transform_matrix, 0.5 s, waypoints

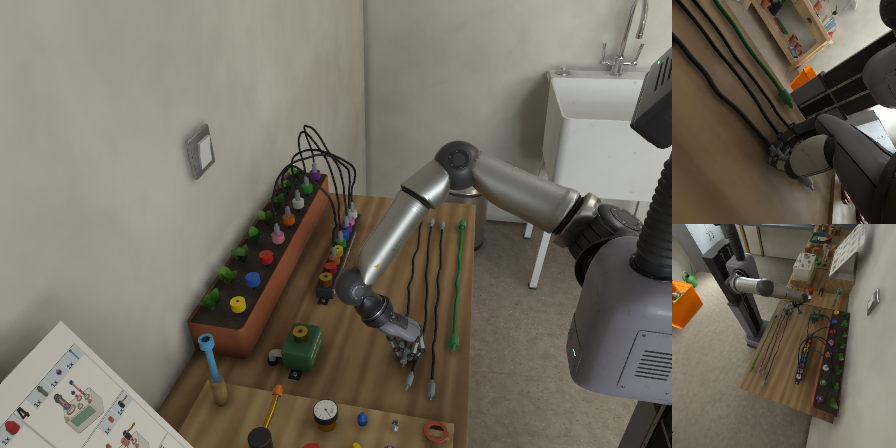R 399 -89 12, 0 2 -100, -99 -10 0, 6, tips 12 30 104, 20 49 105, 5 50 105, -8 34 51. Base. Camera 325 628 808, 23 -80 -56, -97 -24 -5
matrix: 0.101 -0.995 -0.002 0.399 -0.995 -0.101 0.018 -0.089 -0.018 0.000 -1.000 0.012; gripper: 0.006; thumb: 0.012 0.030 0.104; index: 0.020 0.049 0.105; middle: 0.005 0.050 0.105; ring: -0.008 0.034 0.051
base: 0.000 0.000 0.000

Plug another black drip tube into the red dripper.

matrix: 0.091 -0.995 0.045 0.412 -0.990 -0.095 -0.100 -0.090 0.103 -0.036 -0.994 0.088; gripper: 0.000; thumb: 0.014 0.049 0.096; index: 0.018 0.038 0.101; middle: 0.005 0.040 0.101; ring: -0.008 0.035 0.049
